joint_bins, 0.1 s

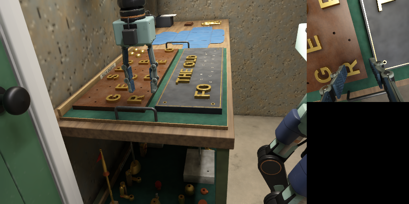R joints 6 46 33 92 -30 52 -52, 545 156 926, -1 0 -100, -100 1 1, 55. Torso joints 395. Base. Camera 327 777 1202, 26 -85 -46, -96 -24 -9

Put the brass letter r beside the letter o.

126 131 127 123 128 130 127 101 128 128 128 128
